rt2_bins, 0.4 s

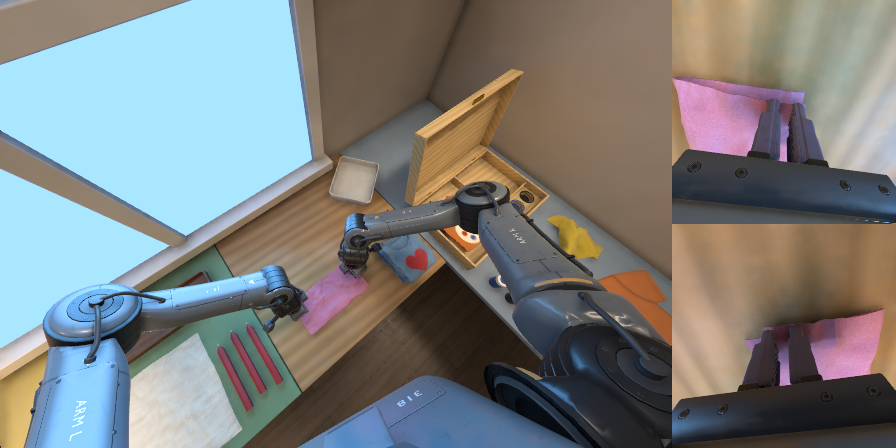R 354 -149 16, 0 0 -100, -97 -23 0, 15. L 314 75 20, 0 0 -100, 97 23 0, 13. Base. Head -25 67. Camera 213 -24 845, 36 -17 -92, -42 -91 0

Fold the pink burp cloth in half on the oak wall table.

0 134 133 127 128 128 128 216 127 131 127 128 128 128 219 128 128 128 128 128
